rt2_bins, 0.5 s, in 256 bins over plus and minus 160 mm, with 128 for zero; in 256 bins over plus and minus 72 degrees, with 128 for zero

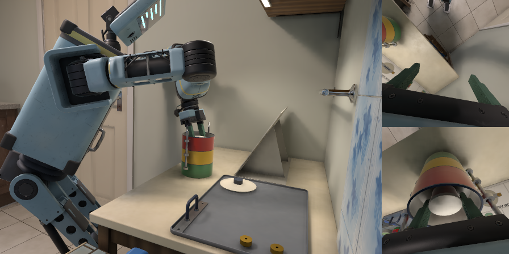R 449 -129 135, 23 -26 -94, 74 68 -1, 62. L 478 191 295, 0 0 -100, 0 100 0, 110. Base. Camera 192 -1082 346, 23 96 -16, 97 -22 4

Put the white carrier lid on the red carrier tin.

0 127 128 141 128 128 128 76 128 128 128 128 128 128 0 128 128 128
